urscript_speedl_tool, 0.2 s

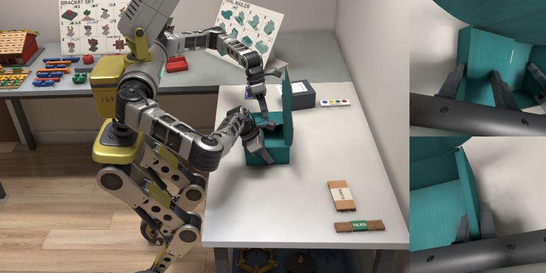R 149 992 1248, 50 87 -3, -5 0 -100, 9. L 157 936 1457, 21 90 -39, -14 -36 -92, 45. Base. Camera 1017, -5 58 82, 100 8 0

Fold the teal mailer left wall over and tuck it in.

speedl(in_tool([0.000, 0.000, 0.000, 0.00, 0.00, 0.00]), a=5) # right
rq_move(238) # right
speedl(in_tool([-0.001, 0.004, 0.038, 0.70, 0.18, 0.06]), a=5) # left
rq_move(150) # left
set_base([0.000, 0.000, 0.00])
